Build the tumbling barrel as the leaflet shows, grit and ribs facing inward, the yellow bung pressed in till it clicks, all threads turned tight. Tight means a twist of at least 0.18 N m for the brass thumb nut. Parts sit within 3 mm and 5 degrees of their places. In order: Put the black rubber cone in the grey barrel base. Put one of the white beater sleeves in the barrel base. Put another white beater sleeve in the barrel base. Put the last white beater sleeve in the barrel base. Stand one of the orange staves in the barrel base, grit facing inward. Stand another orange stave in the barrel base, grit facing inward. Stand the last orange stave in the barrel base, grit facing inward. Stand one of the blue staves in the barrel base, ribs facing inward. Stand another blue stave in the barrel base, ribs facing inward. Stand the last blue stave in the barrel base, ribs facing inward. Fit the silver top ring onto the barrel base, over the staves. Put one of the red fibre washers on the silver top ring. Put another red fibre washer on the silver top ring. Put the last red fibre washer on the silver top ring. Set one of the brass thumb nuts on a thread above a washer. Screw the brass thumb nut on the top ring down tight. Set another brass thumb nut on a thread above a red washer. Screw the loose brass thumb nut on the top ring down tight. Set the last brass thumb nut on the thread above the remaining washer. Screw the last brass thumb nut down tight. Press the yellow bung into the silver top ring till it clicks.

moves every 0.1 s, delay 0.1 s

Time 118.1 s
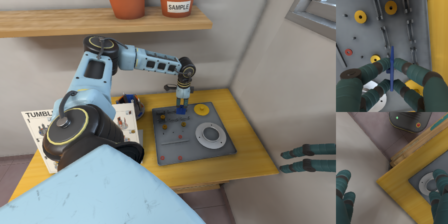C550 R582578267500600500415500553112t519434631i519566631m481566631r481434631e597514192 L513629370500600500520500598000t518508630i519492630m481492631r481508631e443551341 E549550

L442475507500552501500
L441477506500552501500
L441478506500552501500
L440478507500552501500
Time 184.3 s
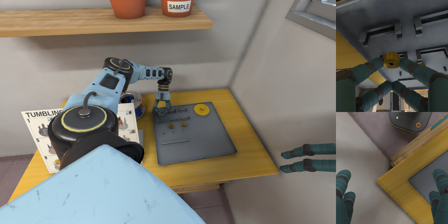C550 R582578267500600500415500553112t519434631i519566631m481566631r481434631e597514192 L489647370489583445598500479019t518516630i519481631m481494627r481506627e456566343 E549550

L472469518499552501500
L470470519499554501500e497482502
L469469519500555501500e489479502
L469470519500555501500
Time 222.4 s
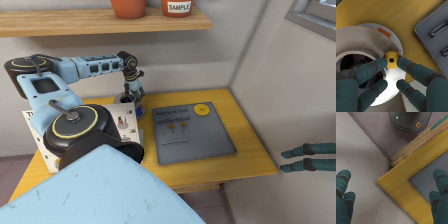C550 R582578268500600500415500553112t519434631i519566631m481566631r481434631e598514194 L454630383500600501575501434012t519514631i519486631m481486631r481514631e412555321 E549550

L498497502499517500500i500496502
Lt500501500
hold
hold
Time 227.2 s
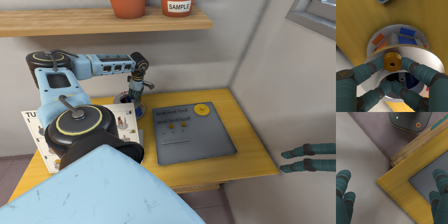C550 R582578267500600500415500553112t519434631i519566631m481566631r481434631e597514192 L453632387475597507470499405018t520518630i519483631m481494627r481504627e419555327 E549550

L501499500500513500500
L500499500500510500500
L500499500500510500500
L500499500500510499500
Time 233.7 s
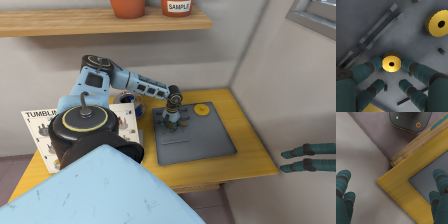C550 R582578267500600500415500553112t519434631i519566631m481566631r481434631e597514192 L501657351492599488583500444023t519519632i519480632m481482631r481517631e441564340 E549550

Lt500497499i500504499m500502500
Lt500491497i500512496m500508497r500492497
Lt500487495i500519493m500514494r500486493
Lt500486494i500522491m500516492r500484492
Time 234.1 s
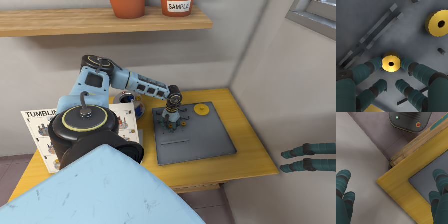C550 R582578267500600500415500553112t519434631i519566631m481566631r481434631e597514192 L501657351492599488583500444020t519517631i519481631m481490629r481509629e441564340 E549550

L500498499t500486495i500522491m500512495
L500490499m500508497r500492497
L499479499
L494464503501494500500
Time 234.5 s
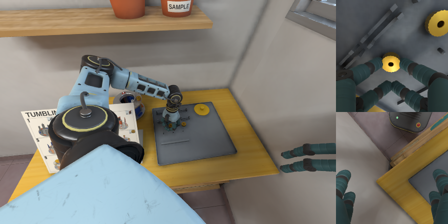C550 R582578267500600500415500553112t519434631i519566631m481566631r481434631e597514192 L501655351492599488583500444019t519516631i519481631m481494627r481505627e440563340 E549550

L486451508500487500500
L472446517500480500500
L459447526500475500500
L447454534500472500500
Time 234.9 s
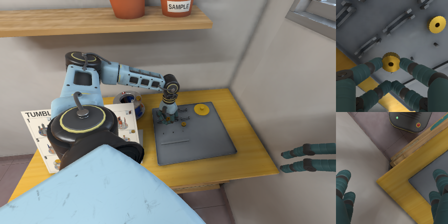C550 R582578267500600500415500553112t519434631i519566631m481566631r481434631e597514192 L495640355495599488591500459019t519516631i519481631m481493627r481505627e431558336 E549550

L440460539500470500500
L436467541500470501500
L434472542500470501500
L432477543500470501500
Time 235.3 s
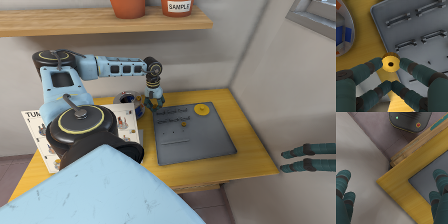C550 R582578267500600500415500553112t519434631i519566631m481566631r481434631e598514192 L477629367499599486599500489019t519516631i519481631m481493627r481505627e420554328 E549550

L431480544500470501500
L431485544500470500500e489498491
L430488545500470501500e495501496
L431494544501471501500e501503502
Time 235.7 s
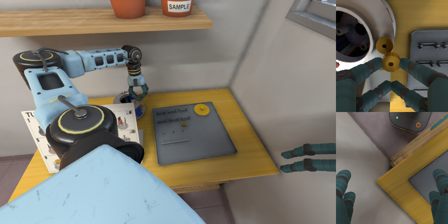C550 R582578267500600500415500553112t519434631i519566631m481566631r481434631e598514192 L456624381503599486598500521019t519516631i519481631m481493627r481505627e416553324 E549550

L433499542501472501500e508504507
L444506535501476501500
L458512526501480501500
L474512516501487501500
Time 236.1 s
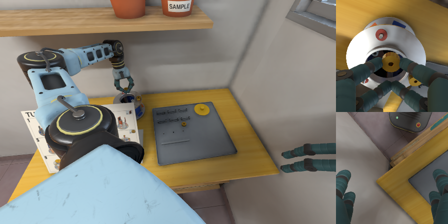C550 R582578267500600500415500553112t519434631i519566631m481566631r481434631e598514192 L438625393507599487589500546019t519516631i519481631m481493627r481505627e418554327 E549550

hold
hold
L498501500501499501500
hold
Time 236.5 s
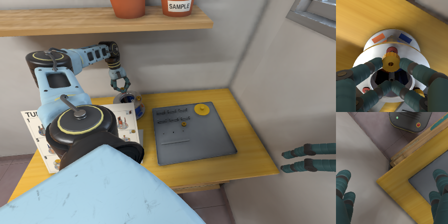C550 R582578267500600500415500553112t519434631i519566631m481566631r481434631e598514192 L434627395507599488586500552019t519516631i519481631m481493627r481505627e420554328 E549550

hold
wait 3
L501501498500500501500
L502504498
L502506498
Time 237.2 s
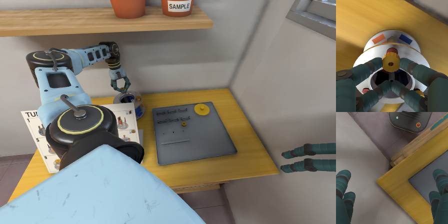C550 R582578267500600500415500553112t519434631i519566631m481566631r481434631e598514192 L434628395507599488585501552019t519516631i519481631m481493627r481505627e420554328 E549550

L502507499500500501500
L501507499
L500506499
L500505498
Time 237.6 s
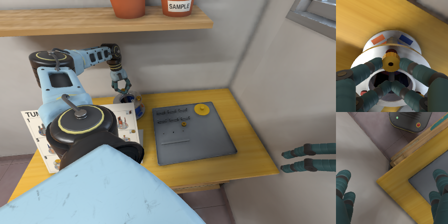C550 R582578267500600500415500553112t519434631i519566631m481566631r481434631e598514192 L435630395506599488585502552019t519516631i519481631m481493627r481505627e421555329 E549550

Lt500488496i500523490
L500498498
hold
hold
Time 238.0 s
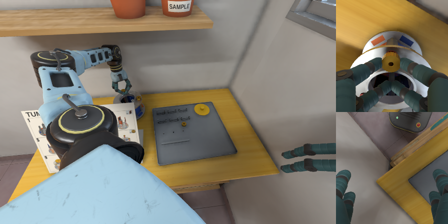C550 R582578267500600500415500553112t519434631i519566631m481566631r481434631e598514192 L435631396505599488585502552019t519516631i519481631m481493627r481505627e421555329 E549550

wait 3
L501499498t500491497i500516494m500505497r500495497
Lt500497499i500505498m500502499r500498499
Lt500501500i500499500m500499500r500501500
Lt500504500i500497500m500497500r500503500
Lm500497500r500503500
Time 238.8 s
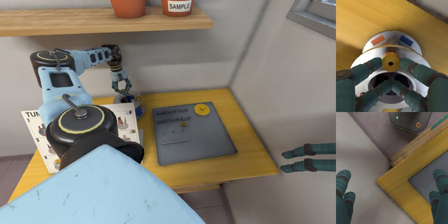C550 R582578267500600500415500553112t519434631i519566631m481566631r481434631e598514192 L435631395505599488585502552023t519518631i519479631m481492628r481506628e421555329 E549550

hold
L500498499t500499500
L499492499t500499500
L499487499
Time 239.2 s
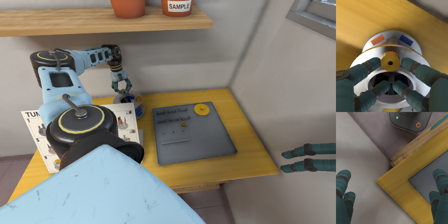C550 R582578267500600500415500553112t519434631i519566631m481566631r481434631e598514192 L435630395505599488585502552026t519519631i519477631m481490628r481509627e421555329 E549550

L499487498
Li500502500m500496501r500506501
Li500503500m500493502r500508502
Lm500492503r500509503
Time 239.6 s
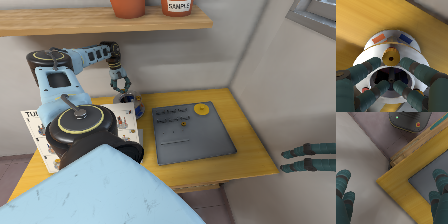C550 R582578267500600500415500553112t519434631i519566631m481566631r481434631e598514192 L435627395505599488585502552025t519519631i519479631m481487628r481513628e420554328 E549550

Lt500501500
Lm500496502r500504502
L500499499501500501500t500495500i500506500m500503501r500497501
L500501497507500503500t500495501
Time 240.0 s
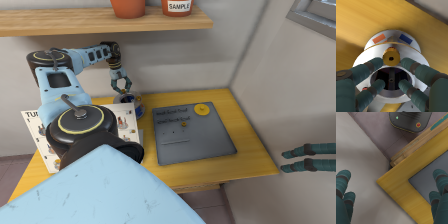C550 R582578267500600500415500553112t519434631i519566631m481566631r481434631e598514192 L435627395505599488585502552022t519519631i519481631m481482631r481518631e420554328 E549550

L500502496513500506500t500495500
L500502495512500505500t500497499i500505499m500505499r500495499
Lt500499500i500501500m500501500r500499500
hold
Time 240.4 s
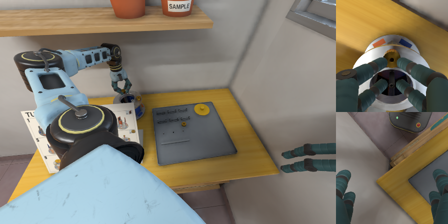C550 R582578267500600500415500553112t519434631i519566631m481566631r481434631e598514192 L435628395500600499585500552011t519514631i519487631m481487631r481513631e416553324 E549550

Li500499500
Lm500499500
L500499499r500501500
L500500498
